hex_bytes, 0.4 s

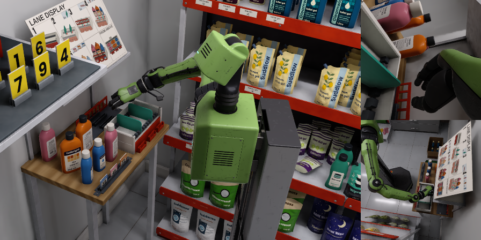R -210 1119 1657, -60 75 29, -63 -22 -74, 21, tips 15 29 124, 24 64 125, 6 65 125, -10 40 66. Base. Camera 2125, 4 58 81, 100 -7 0

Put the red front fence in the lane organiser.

66B8279C69A55F5C36C7B800800800800800800800800800800800800800800800
